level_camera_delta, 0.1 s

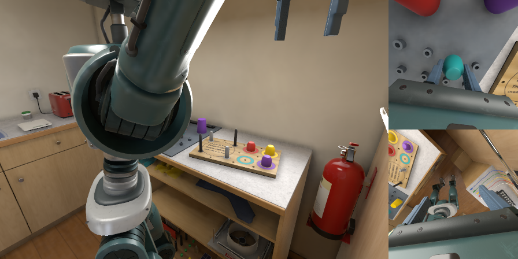R 202 -34 398, 0 100 0, 29 0 -96, 110. L -89 440 1099, 0 100 0, 83 -1 -56, 42. Base. Camera 1341, -1 37 93, 100 2 0

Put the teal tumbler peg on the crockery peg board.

R500500500 L506471495500500500490
